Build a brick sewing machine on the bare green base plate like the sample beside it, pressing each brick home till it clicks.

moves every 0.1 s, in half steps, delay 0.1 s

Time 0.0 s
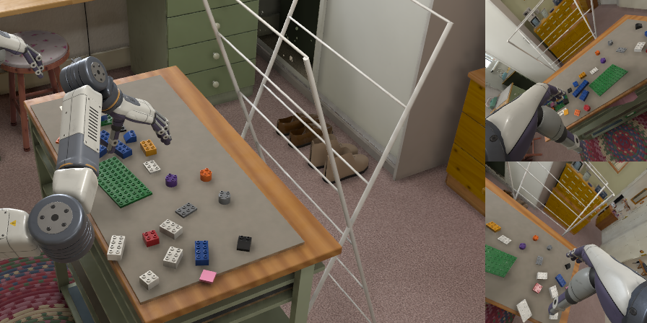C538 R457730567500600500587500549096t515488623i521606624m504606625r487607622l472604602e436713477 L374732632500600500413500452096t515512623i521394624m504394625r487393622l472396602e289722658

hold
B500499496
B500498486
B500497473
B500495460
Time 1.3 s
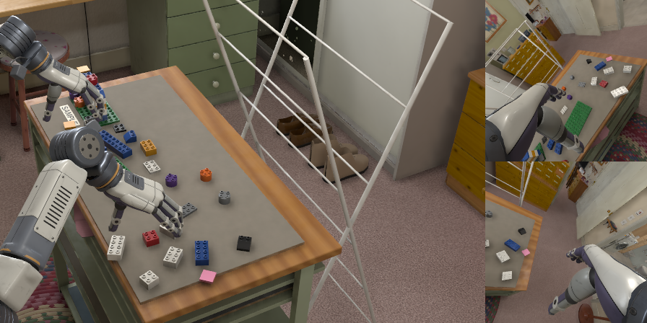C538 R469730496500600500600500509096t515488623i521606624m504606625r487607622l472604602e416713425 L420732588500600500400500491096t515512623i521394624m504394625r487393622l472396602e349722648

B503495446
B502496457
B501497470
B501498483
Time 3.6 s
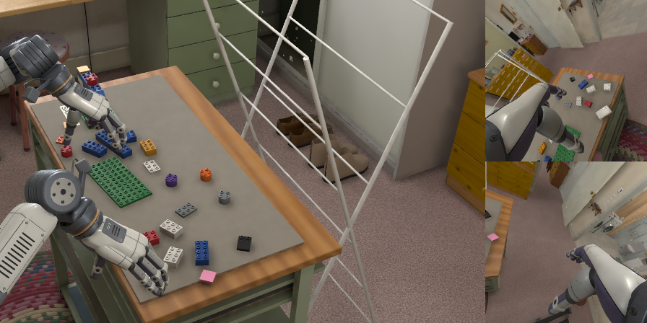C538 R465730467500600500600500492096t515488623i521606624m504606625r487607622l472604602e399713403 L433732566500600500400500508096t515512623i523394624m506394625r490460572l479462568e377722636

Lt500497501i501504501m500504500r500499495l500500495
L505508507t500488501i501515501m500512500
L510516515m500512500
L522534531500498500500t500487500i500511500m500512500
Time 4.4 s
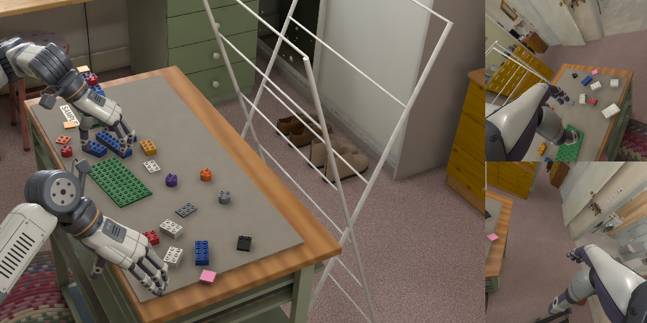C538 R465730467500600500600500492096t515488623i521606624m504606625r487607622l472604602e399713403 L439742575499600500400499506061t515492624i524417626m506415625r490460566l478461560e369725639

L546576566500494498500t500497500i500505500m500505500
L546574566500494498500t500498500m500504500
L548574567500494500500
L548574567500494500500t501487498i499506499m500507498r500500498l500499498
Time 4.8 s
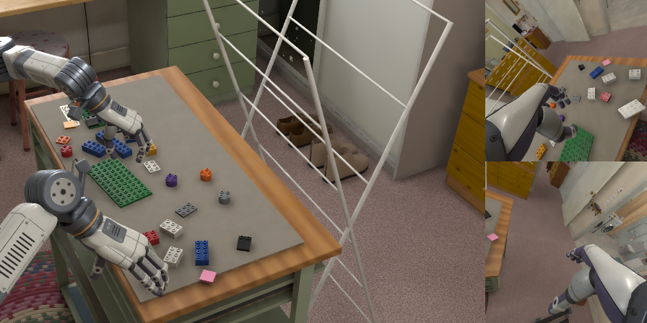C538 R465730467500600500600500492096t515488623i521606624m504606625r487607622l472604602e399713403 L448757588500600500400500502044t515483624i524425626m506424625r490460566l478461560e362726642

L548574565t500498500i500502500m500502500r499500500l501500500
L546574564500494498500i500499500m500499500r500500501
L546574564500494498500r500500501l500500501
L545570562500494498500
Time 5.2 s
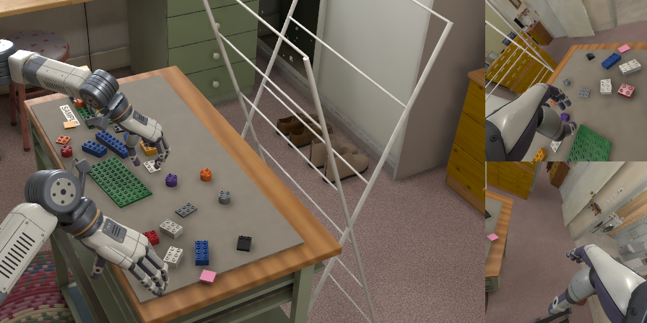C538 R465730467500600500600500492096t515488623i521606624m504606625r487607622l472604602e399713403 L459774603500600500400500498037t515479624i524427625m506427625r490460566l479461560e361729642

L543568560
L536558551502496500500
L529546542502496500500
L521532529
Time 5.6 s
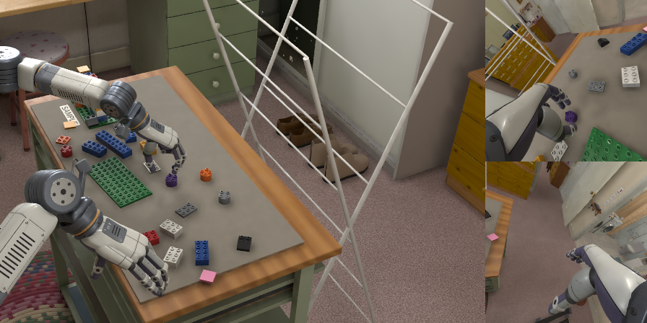C538 R465730467500600500600500492096t515488623i521606624m504606625r487607622l472604602e399713403 L466786614499600500400499495040t515481624i524426625m506426625r490460566l478461560e364732641

L514520518500498498500
L507510507
hold
hold
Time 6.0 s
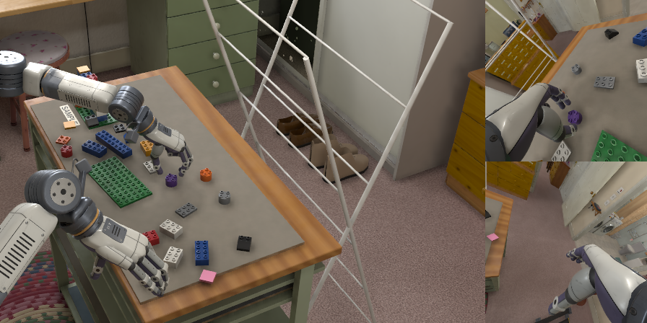C538 R465730467500600500600500492096t515488623i521606624m504606625r487607622l472604602e399713403 L469791618500600500400500494040t515481624i524426625m506426625r490460566l478461560e366734640

hold
hold
L500510502
L500522502e500498500
L500526500
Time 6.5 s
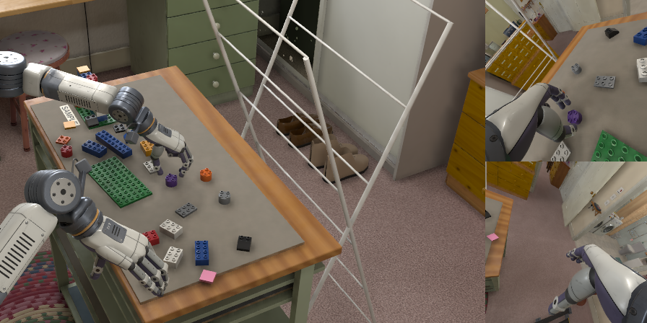C538 R465730467500600500600500492096t515488623i521606624m504606625r487607622l472604602e399713403 L469792618500600500400500494040t515481624i524426625m506426625r490460566l478461560e366735640

L502522500t500494500i500505500m500504500
L500516500
L500508500i500505500m500504500
Lt500495500i500505500m500504500
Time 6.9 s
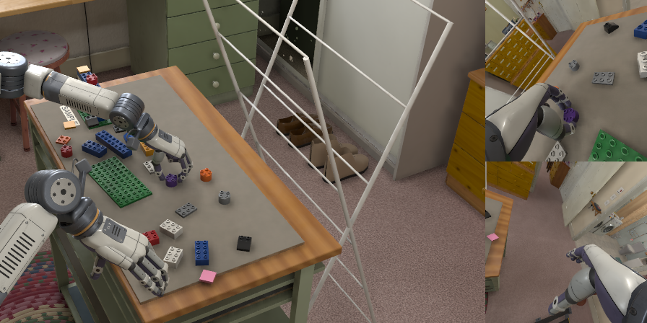C538 R465730467500600500600500492096t515488623i521606624m504606625r487607622l472604602e399713403 L469796618500600500400500494031t515476624i524430625m506429625r490460566l478461560e366735639

Lt500496500i500505500m500504500
Lt500501500i500501500m500504500
Lt500498499i499502499m500500499
L500502500t500494498i499503499m500500499r500500498l501500498
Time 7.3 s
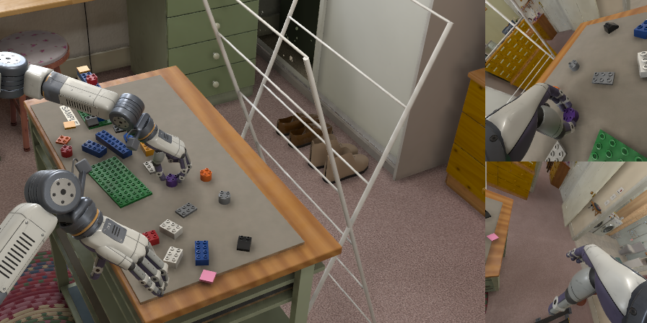C538 R465730467500600500600500492096t515488623i521606624m504606625r487607622l472604602e399713403 L470796618500600500400500494028t515475625i524432626m506432625r490460566l478461560e366735639

Li500502500r500500497
Lt500495499i500502500m500501500r500500497l501500497
Lr500500497
Li499503499l500499498
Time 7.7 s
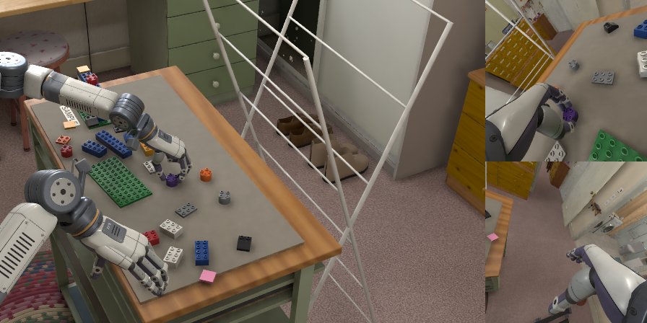C538 R465730467500600500600500492096t515488623i521606624m504606625r487607622l472604602e399713403 L469796618500600500400500494027t515474624i524432626m506431625r490460563l479461557e366735639

Lr500499498
hold
hold
L496498498500504500500
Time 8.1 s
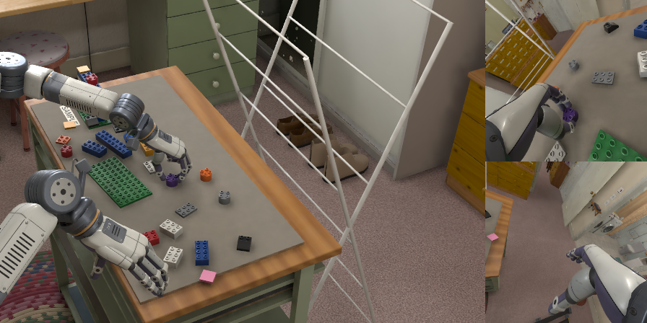C538 R465730467500600500600500492096t515488623i521606624m504606625r487607622l472604602e399713403 L469796618500600500400500494027t515474624i523432625m506431625r490459561l479460556e366735639

L491494493500508500500
L479488487500518500500
L470482482500526500500
L464478479500532500500
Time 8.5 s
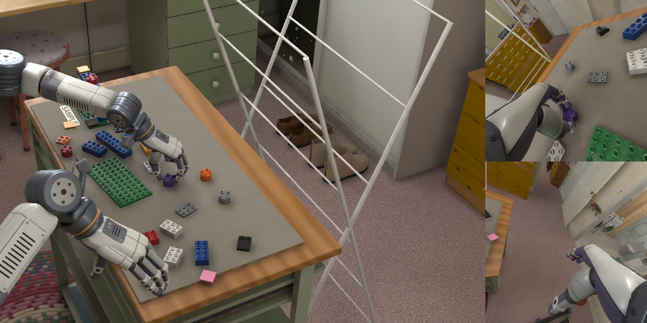C538 R465730467500600500600500492096t515488623i521606624m504606625r487607622l472604602e399713403 L467795617500600500400500502027t515474624i523432625m506431625r490459561l479460555e365734640

L463478477500536500500
L463478475500538500500
L463476475498536500500
L465478477498534500500
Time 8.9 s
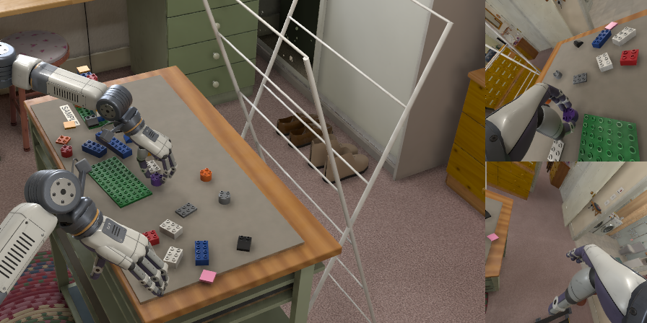C538 R465730467500600500600500492096t515488623i521606624m504606625r487607622l472604602e399713403 L459790612501600501404500527027t515474624i523432625m506431625r490459561l479460555e359730642

L467482478500532502500
L474502485500526502500
L481520490500518500500
L491528495
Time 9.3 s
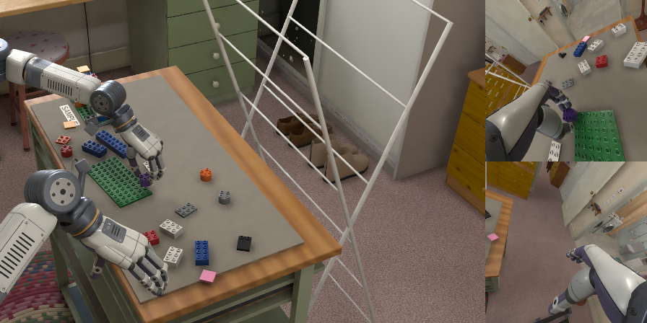C538 R465730467500600500600500492096t515488623i521606624m504606625r487607622l472604602e399713403 L453788608500600500411500546027t515474624i523432625m506431625r490459561l479460555e355727644

L496522498
L500512500
L500506500500500502500
Lt502496500m500502500l500500499
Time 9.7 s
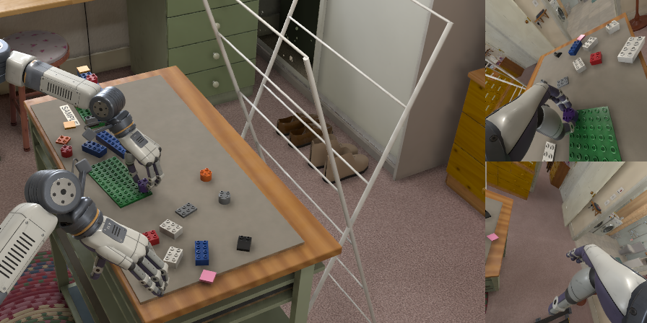C538 R465730467500600500600500492096t515488623i521606624m504606625r487607622l472604602e399713403 L452792607500600500412500547027t515474624i523432625m506431625r490459561l479460555e355728644

hold
hold
hold
hold
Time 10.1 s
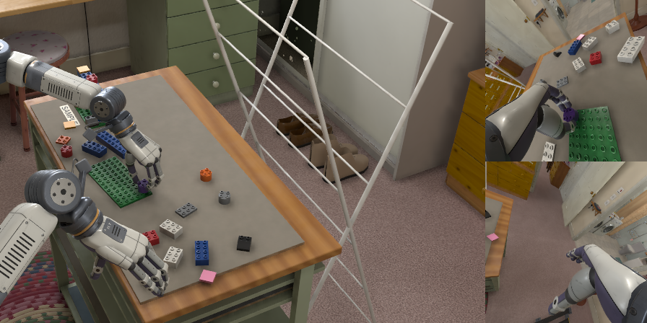C538 R465730467500600500600500492096t515488623i521606624m504606625r487607622l472604602e399713403 L452792607500600500412500547027t516474625i523432625m506432625r490459561l478460555e355728644

L500502500498500498500t499495499
L500504500
L498506502500502498500
hold
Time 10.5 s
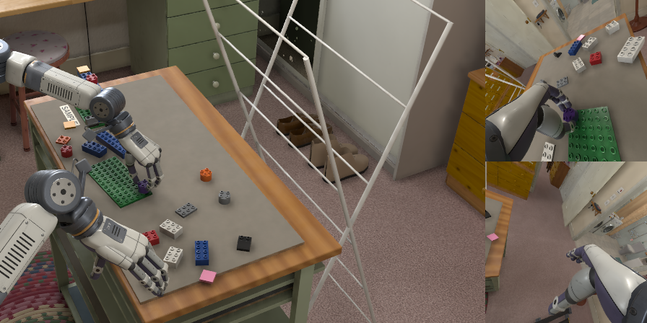C538 R465730467500600500600500492096t515488623i521606624m504606625r487607622l472604602e399713403 L452793607501600499412501548027t515474625i523432625m506432625r490459561l478460555e355728644

L500504500
L500506500
L500506500
hold
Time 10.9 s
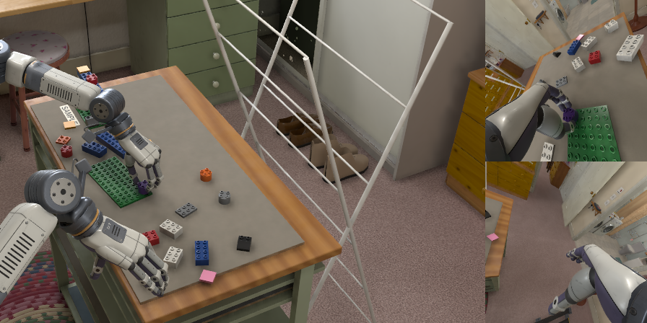C538 R465730467500600500600500492096t515488623i521606624m504606625r487607622l472604602e399713403 L452794607501600500412501548027t515474625i523432625m506432625r490459561l478460555e355728644

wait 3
L500506500t502486496i500507498m500506497
L500510500t503471490i499514496m500513495
L500514500t505459480i497522492m499520491r500499498l500500499
L500518500t505459480r500500497l500499498
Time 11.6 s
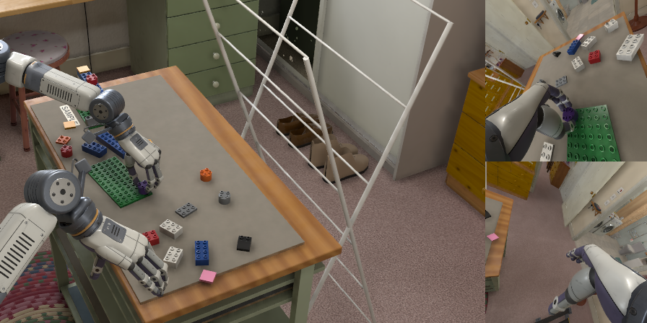C538 R465730467500600500600500492096t515488623i521606624m504606625r487607622l472604602e399713403 L452794608502600500412501548024t515472624i524433625m506433624r490459561l478460555e355728644

L502522500t505459480i497522492r500499497
L502526500r499499497l500499498
Li497522492l500499498
hold
L502520500500500502500
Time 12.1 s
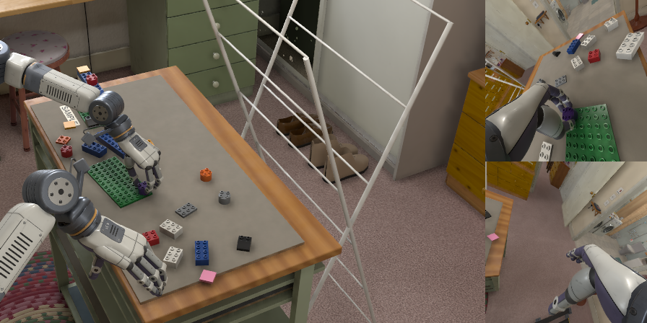C538 R465730467500600500600500492096t515488623i521606624m504606625r487607622l472604602e399713403 L452795608502600500412502548022t515471624i525434625m504434624r490457556l478458551e355728644

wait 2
L502512500t502478493i498511497m501510497
L502506500t501500500i500501500m500501500
L502500500t500502500i500498500m500498500
L500498500t500503500i500496500m499496500
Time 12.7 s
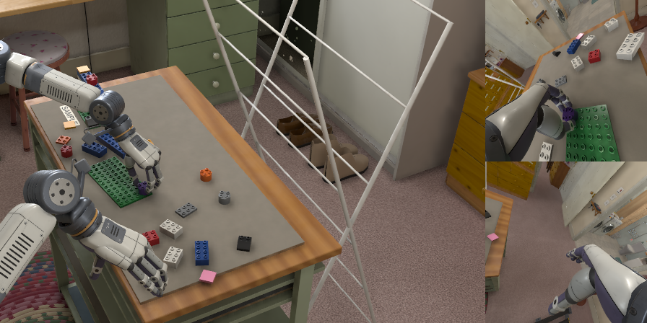C538 R465730467500600500600500492096t515488623i521606624m504606625r487607622l472604602e399713403 L452795607501600500412501548025t515473624i525433625m504433625r490457556l478458551e355728644

L500498500t500507500i500493500m500492500r500501502l500501501
L500496500t500508500i499493500m501493500r500501504l501502505
L502486500t500505500i499497500m502497500l500501503
L506474503t500501500r500501506l501501505
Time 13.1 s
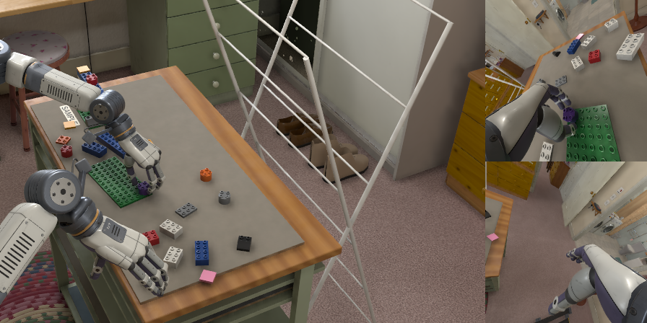C538 R465730467500600500600500492096t515488623i521606624m504606625r487607622l472604602e399713403 L452794608501600500412501548040t515480624i524426625m505426625r490459559l478460554e355728644

L525460511500494500500l501501504
L548454520500488500500i500499500m501500500r500501505
L573470531500482500500i500499500r500500502l501501502
L592490538500478500500r500500502
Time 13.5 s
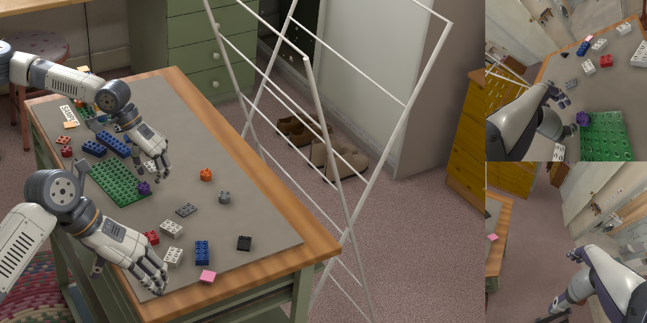C538 R465730467500600500600500492096t515488623i521606624m504606625r487607622l472604602e399713403 L461786611501600500409501542040t515480624i524425625m506426625r490460565l479461559e360730642

L601502543500474502500t500501500l500500501e581532466
L601504543500476502500
L595502542502476500500
L588504539502478498500
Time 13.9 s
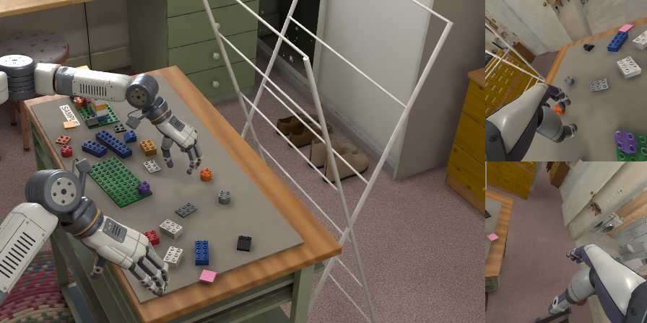C538 R465730467500600500600500492096t515488623i521606624m504606625r487607622l472604602e399713403 L478787619500600499404500528040t515481624i524425625m507426625r490460566l478461560e372735637

L571508531502482498500
L554516523502486500500
L532518514
L513518508
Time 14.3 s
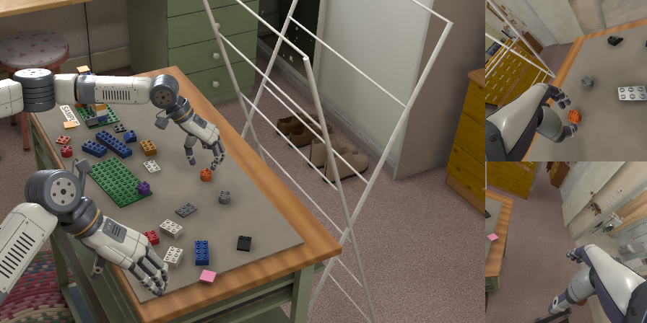C538 R465730467500600500600500492096t515488623i521606624m504606625r487607622l472604602e399713403 L491789625499600500401499517040t515481624i524425625m507426625r490460566l478461560e385738628

hold
hold
L500500500
hold
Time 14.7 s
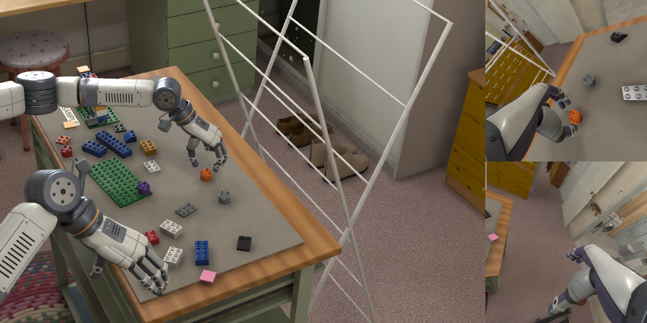C538 R465730467500600500600500492096t515488623i521606624m504606625r487607622l472604602e399713403 L492790625500600500401500516040t515481624i524425625m507426625r490460566l478461560e387739627

hold
L500514500
L500524500
L500530500500498500500
L500524500t500495500i500504500m500504500
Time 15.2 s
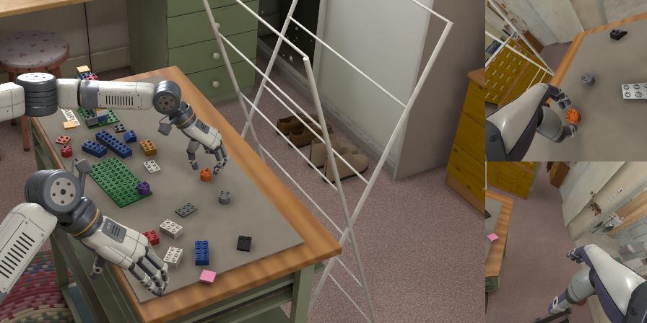C538 R465730467500600500600500492096t515488623i521606624m504606625r487607622l472604602e399713403 L492793625500600500401500516040t515481624i524425625m507426625r490460566l478461560e387740626

L500516500
L500508500i500504500
Lt500496500i500504500m500504500
Li500504500
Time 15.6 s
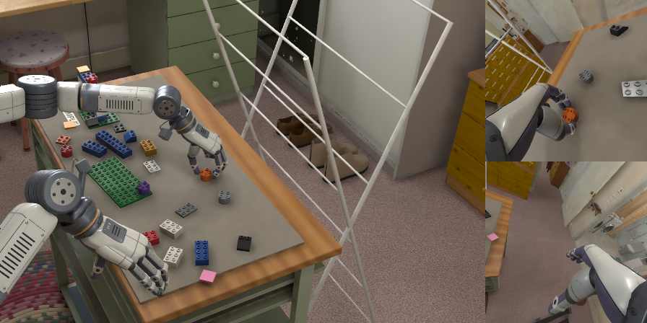C538 R465730467500600500600500492096t515488623i521606624m504606625r487607622l472604602e399713403 L492796625500600500401500515032t515477624i524430625m507430625r490460566l478461560e387742626

Lt500496500i500504500m500504500
Lt500501500i500504500m500499500
Lt500498500i500501500m499500500
Lt500496499m500501500r500500498l501500498
Lt500494499m500502500r500500497
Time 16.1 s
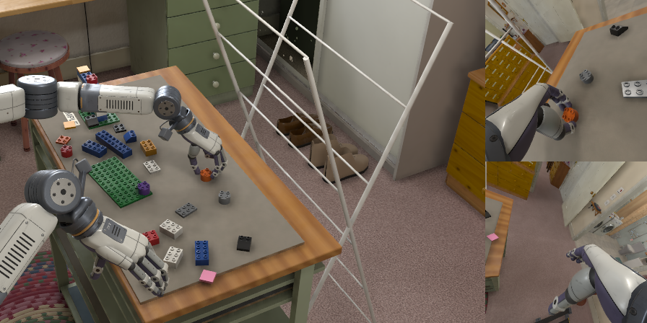C538 R465730467500600500600500492096t515488623i521606624m504606625r487607622l472604602e399713403 L492796625500600500401500515028t515476625i524433625m506432625r490460566l478461560e387742626

Li499502500m500502500l501500497
Li499503499r500500497
Ll500499498
Lm500502499r500499498
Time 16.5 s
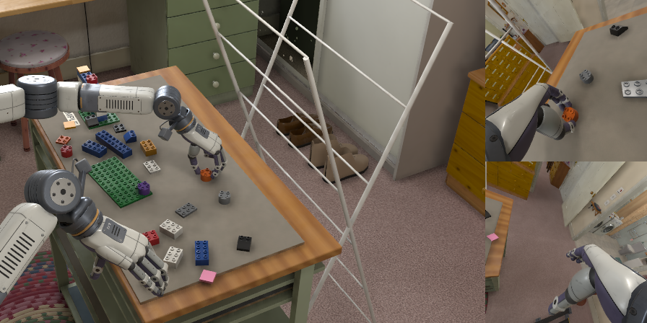C538 R465730467500600500600500492096t515488623i521606624m504606625r487607622l472604602e399713403 L492796625500600500401500515027t515474624i524432626m506432625r490460563l479461557e387742626

Ll500499499
hold
L498494500
L496482498
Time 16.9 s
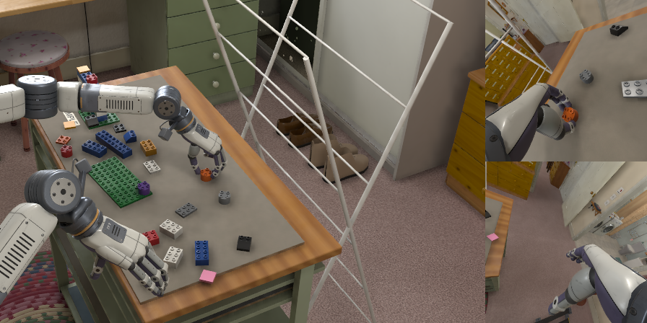C538 R465730467500600500600500492096t515488623i521606624m504606625r487607622l472604602e399713403 L492796625500600500401500515027t515474624i524433625m506432625r490459561l479460555e387742626

L478472495
L447472491
L415480487500498500500
L397488483498496500500
